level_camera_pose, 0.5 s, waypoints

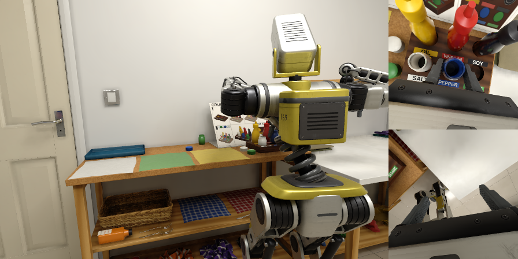R 716 109 1018, 0 100 0, 98 0 -22, 110. L 432 219 1160, -13 85 51, 97 0 24, 43. Base. Camera 301, -1 15 99, 100 4 0
R679527505500600500598500478110 L608555540487585551597500524043 B500500500

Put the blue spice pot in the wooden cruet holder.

L608557540488585551597500524036
